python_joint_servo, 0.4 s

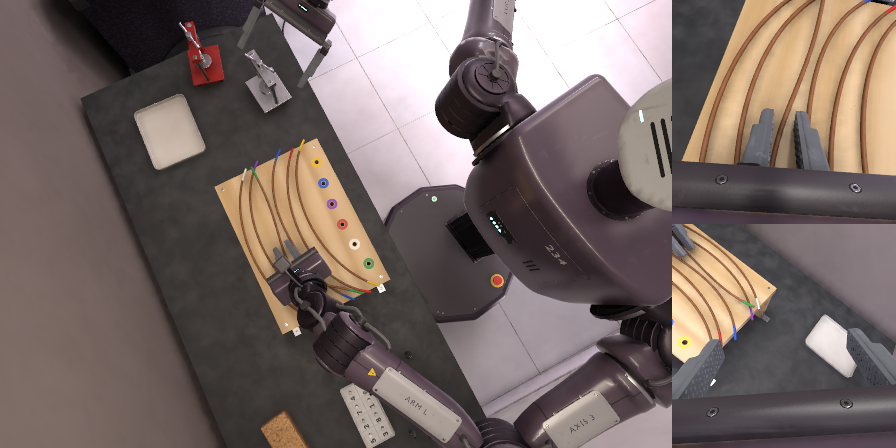R joints 105 144 -66 127 -72 31 -131, 282 -504 315, 78 15 -60, 44 -82 37, 110. L joints 80 5 -86 81 -47 4 -108, 464 -244 134, -1 -73 -68, -100 1 0, 18. Torso joints 659. Camera 427 -101 983, -10 -15 -98, -82 58 -1
right.servo_j([1.826, 2.512, -1.147, 2.213, -1.255, 0.549, -2.292])
right.gripper.move(0.110)
left.servo_j([1.391, 0.096, -1.499, 1.410, -0.812, 0.067, -1.889])
left.gripper.move(0.018)
torso.move(0.659)

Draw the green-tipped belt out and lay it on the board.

right.servo_j([1.826, 2.513, -1.146, 2.214, -1.255, 0.549, -2.292])
left.servo_j([1.432, 0.145, -1.459, 1.476, -0.854, 0.079, -1.851])
left.gripper.move(0.058)
